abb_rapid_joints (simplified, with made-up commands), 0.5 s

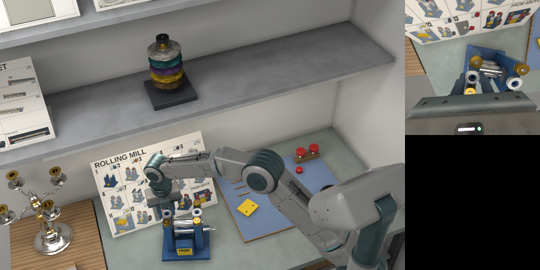R joints -36 47 12 68 -10 66 53, 527 431 177, 0 0 -100, -7 -100 0, 32. Torso joints 579. Base. Camera -442 553 1417, 71 -20 -68, -33 -94 -6
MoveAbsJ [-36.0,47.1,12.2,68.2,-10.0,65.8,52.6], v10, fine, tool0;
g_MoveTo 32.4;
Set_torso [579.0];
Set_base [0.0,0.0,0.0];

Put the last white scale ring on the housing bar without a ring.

MoveAbsJ [-35.8,47.2,12.4,68.2,-9.7,65.9,52.4], v10, fine, tool0;
g_MoveTo 47.4;
Set_base [0.0,0.1,0.0];
